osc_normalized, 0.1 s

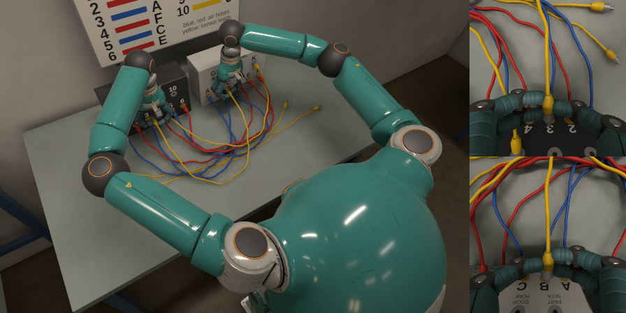R 590 -50 107, 2 1 -100, -4 100 1, 7, tips 0 -12 128, 12 11 130, -12 11 131. L 595 215 108, 2 0 -100, 7 100 0, 7, tips 0 13 129, 12 -11 130, -12 -11 130. Base. Camera -48 351 850, 46 -32 -83, -53 -85 3

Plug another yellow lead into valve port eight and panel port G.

[0.000, 0.000, 0.000, 0.000, 0.000, 0.000, 1.00, 0.000, 0.000, 0.000, 0.000, 0.000, 0.000, 0.000, 0.000, 0.000, 0.000, 0.000, 0.000, 0.000, 0.000, 0.000, 1.00, 0.000, 0.000, 0.000, 0.000, 0.000, 0.000, 0.000, 0.000, 0.000, 0.083, 0.023, -0.002]
